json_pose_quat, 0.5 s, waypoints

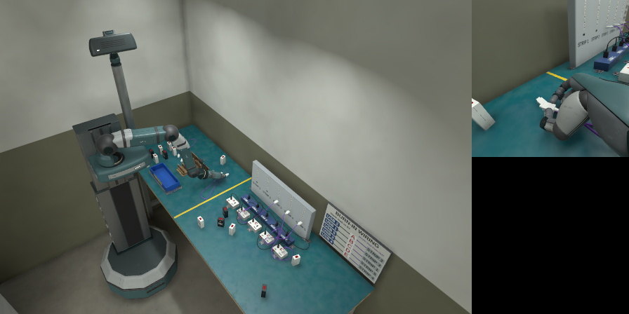R 166 644 26, -41 65 -64, 85 53 0, 3, tips 18 35 106, 18 63 107, 6 45 63. Base. Camera 1605 -241 1617, -62 44 -65, 57 82 1
{"arm": {"position": [0.166, 0.644, 0.026], "rotation": [0.370, -0.440, -0.792, -0.206], "gripper": 0.003, "thumb": [0.018, 0.035, 0.106], "index": [0.018, 0.063, 0.107], "middle": [0.006, 0.045, 0.063]}, "base": [0.000, 0.000, 0.000]}

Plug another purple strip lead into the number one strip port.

{"arm": {"position": [0.165, 0.644, 0.003], "gripper": 0.000, "thumb": [0.019, 0.039, 0.104], "index": [0.019, 0.058, 0.106], "middle": [0.006, 0.045, 0.062]}}
